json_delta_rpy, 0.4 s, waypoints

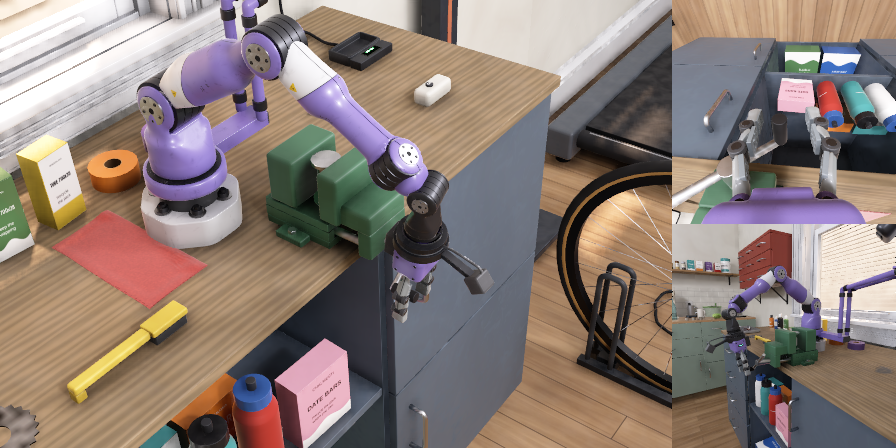R 360 59 864, -18 9 -98, 4 -99 -10, 45. Camera 882 -670 1697, -52 59 -61, 77 63 -6

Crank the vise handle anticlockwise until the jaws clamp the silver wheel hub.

{"arm": {"position": {"x": 14.2, "y": -3.6, "z": 97.9}, "rotation": {"roll": -2.7, "pitch": -6.3, "yaw": -3.6}}}
